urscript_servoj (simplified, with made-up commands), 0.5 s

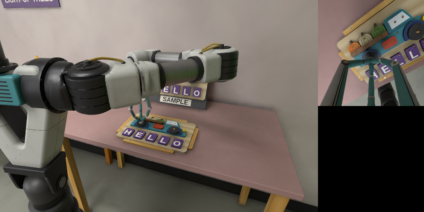R joints 99 61 -100 118 -91 84 42, 424 -213 60, 0 0 -100, -97 -26 0, 0, tips 0 -5 199, 3 3 198, -7 5 198. Torso joints 292. Base. Camera -340 -427 546, 87 14 -47, 15 -99 -1
servoj([1.7291, 1.0671, -1.7374, 2.0640, -1.5943, 1.4667, 0.7357])
rq_move(255)
set_thumb([0.000, -0.005, 0.199])
set_index([0.003, 0.003, 0.198])
set_middle([-0.007, 0.005, 0.198])
set_torso([0.292])
set_base([0.000, 0.000, 0.0000])

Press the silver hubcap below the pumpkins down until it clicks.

servoj([1.7341, 1.0656, -1.7310, 2.0663, -1.5871, 1.4763, 0.7387])
set_thumb([0.000, 0.002, 0.197])
set_index([-0.004, -0.003, 0.195])
set_middle([0.002, -0.001, 0.195])
set_base([0.000, 0.000, 0.0001])
